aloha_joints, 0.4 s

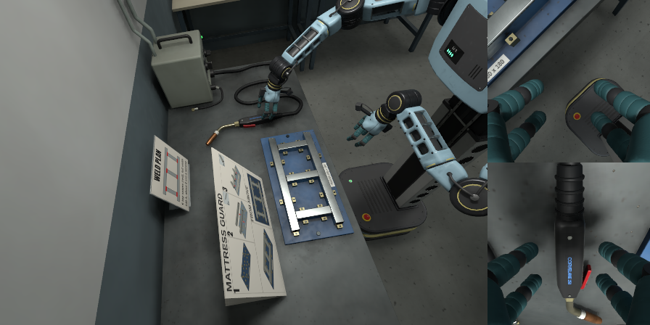R joints 79 28 -108 52 -92 50 116, 652 -253 864, 30 2 -95, -4 100 0, 57, tips 19 -37 131, 19 37 131, -19 37 131, -19 -37 131. L joints 38 30 -73 126 -146 89 -52, 344 0 912, 25 -24 -94, -70 -72 0, 47, tips 18 32 131, 19 -32 131, -19 -32 131, -19 32 131. Torso joints 768. Base. Camera 784 523 1668, 0 -54 -84, -99 14 -9
[0.669, 0.516, -1.273, 2.195, -2.547, 1.546, -0.910, 0.42, 0.018, 0.032, 0.131, 0.019, -0.032, 0.131, -0.019, -0.032, 0.131, -0.019, 0.032, 0.131, 1.371, 0.492, -1.876, 0.902, -1.601, 0.867, 2.020, 0.51, 0.019, -0.037, 0.131, 0.019, 0.037, 0.131, -0.019, 0.037, 0.131, -0.019, -0.037, 0.131, 0.768, 0.000, 0.000, 0.000]

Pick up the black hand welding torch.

[0.669, 0.516, -1.272, 2.195, -2.547, 1.546, -0.911, 0.43, 0.019, 0.032, 0.131, 0.019, -0.032, 0.131, -0.019, -0.033, 0.131, -0.019, 0.033, 0.131, 1.279, 0.417, -1.862, 0.754, -1.582, 0.806, 1.953, 0.52, 0.019, -0.037, 0.131, 0.019, 0.037, 0.131, -0.019, 0.037, 0.131, -0.019, -0.037, 0.131, 0.768, 0.000, 0.000, 0.000]
